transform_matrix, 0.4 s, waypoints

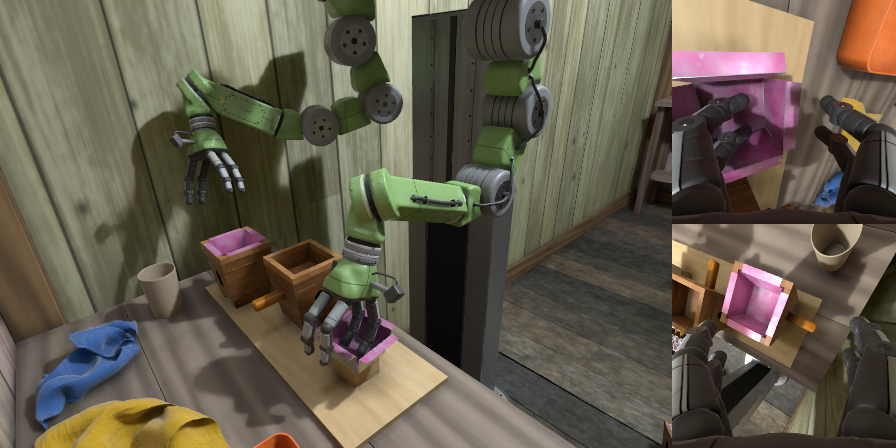R 459 -307 242, 22 37 -90, 29 -91 -30, 126, tips 18 -74 147, 18 74 147, -18 74 147, -18 -74 147. L 521 168 91, 42 0 -91, 91 1 42, 70, tips 18 43 147, 18 -42 146, -18 -43 146, -18 43 147. Base. Camera 850 569 542, -60 -69 -41, -73 68 -8
right matrix: 0.931 0.292 0.218 0.459 0.198 -0.907 0.371 -0.307 0.307 -0.303 -0.902 0.242; gripper: 0.126; thumb: 0.018 -0.074 0.147; index: 0.018 0.074 0.147; middle: -0.018 0.074 0.147; ring: -0.018 -0.074 0.147
left matrix: -0.012 0.906 0.424 0.521 1.000 0.014 -0.002 0.168 -0.008 0.424 -0.906 0.091; gripper: 0.070; thumb: 0.018 0.043 0.147; index: 0.018 -0.042 0.146; middle: -0.018 -0.043 0.146; ring: -0.018 0.043 0.147
base: 0.000 0.000 0.000

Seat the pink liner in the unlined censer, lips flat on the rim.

right matrix: 0.931 0.293 0.219 0.459 0.198 -0.907 0.371 -0.307 0.307 -0.302 -0.902 0.241
left matrix: -0.145 0.897 0.418 0.520 0.988 0.158 0.005 0.168 -0.061 0.414 -0.908 0.133; gripper: 0.118; thumb: 0.018 0.068 0.147; index: 0.018 -0.070 0.147; middle: -0.018 -0.070 0.147; ring: -0.018 0.070 0.146
